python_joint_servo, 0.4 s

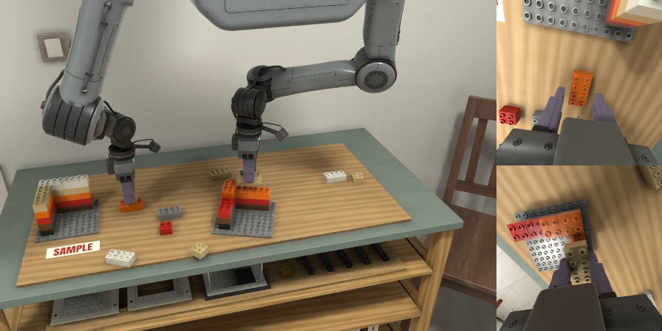R joints 12 15 -67 93 -71 -72 70, 191 -5 126, 0 0 -100, 92 -38 0, 31. L joints -14 26 -7 86 -47 -59 145, 288 321 59, 0 0 -100, 100 -4 0, 46. Torso joints 698. Base. Camera -861 287 787, 83 -23 -50, -27 -96 -1
right.servo_j([0.207, 0.259, -1.172, 1.627, -1.240, -1.264, 1.214])
right.gripper.move(0.031)
left.servo_j([-0.241, 0.445, -0.130, 1.501, -0.829, -1.026, 2.526])
left.gripper.move(0.046)
torso.move(0.698)
base.move(0.000, 0.000, 0.000)

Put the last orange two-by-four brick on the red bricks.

right.servo_j([0.259, 0.258, -1.273, 1.557, -1.071, -1.202, 1.128])
right.gripper.move(0.000)
left.servo_j([-0.210, 0.448, -0.196, 1.407, -0.720, -0.969, 2.455])
